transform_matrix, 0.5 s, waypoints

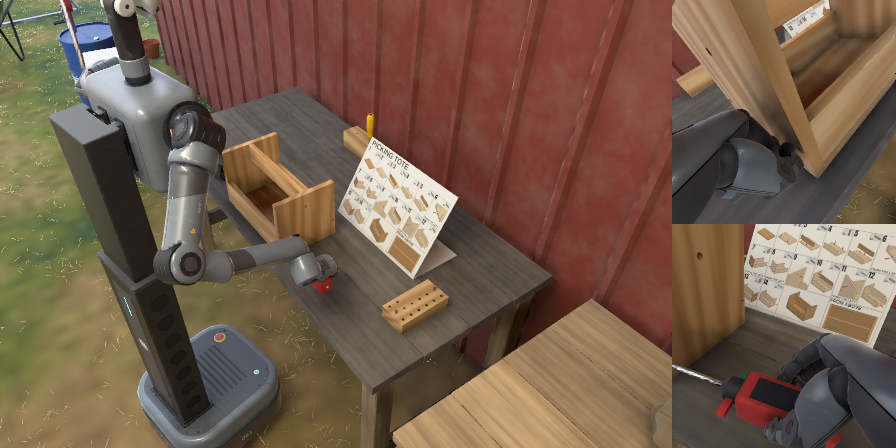R 280 -339 855, 5 45 -89, 99 -10 0, 35, tips 15 20 123, 26 71 124, 6 72 124, -15 73 121. L 384 253 828, -14 -20 -97, -83 56 0, 0, tips 37 -64 103, 25 -43 64, 6 -41 65, -13 -38 59. Base. Camera -482 -1199 2048, 53 54 -66, 70 -71 -1
right matrix: 0.090 0.995 0.045 0.280 0.886 -0.100 0.452 -0.339 0.454 -0.001 -0.891 0.855; gripper: 0.035; thumb: 0.015 0.020 0.123; index: 0.026 0.071 0.124; middle: 0.006 0.072 0.124; ring: -0.015 0.073 0.121
left matrix: -0.546 -0.825 -0.141 0.384 -0.800 0.564 -0.202 0.253 0.247 0.003 -0.969 0.828; gripper: 0.000; thumb: 0.037 -0.064 0.103; index: 0.025 -0.043 0.064; middle: 0.006 -0.041 0.065; ring: -0.013 -0.038 0.059
base: 0.000 0.000 0.000

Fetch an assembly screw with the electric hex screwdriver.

right matrix: 0.089 0.995 0.046 0.280 0.885 -0.100 0.456 -0.341 0.458 0.000 -0.889 0.855; gripper: 0.020; thumb: 0.023 0.073 0.096; index: 0.023 0.041 0.113; middle: 0.006 0.055 0.118; ring: -0.014 0.064 0.119
left matrix: -0.550 -0.822 -0.146 0.383 -0.798 0.569 -0.196 0.250 0.244 0.009 -0.970 0.828; gripper: 0.001; thumb: 0.036 -0.068 0.100; index: 0.025 -0.044 0.064; middle: 0.006 -0.041 0.064
